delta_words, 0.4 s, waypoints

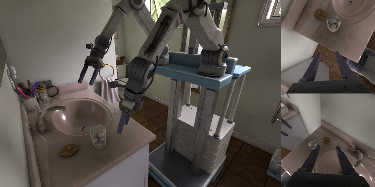R -274 217 650, -25 72 -65, -95 -5 31, 55. L -71 333 446, -29 95 9, 30 0 95, 50. Camera 1382, 0 40 92, 100 0 0

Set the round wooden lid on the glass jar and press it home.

R left 36 down 104 near 77 tipaway 10 cw 5 tipright 6 close 7 L right 6 up 2 near 4 tipaway 0
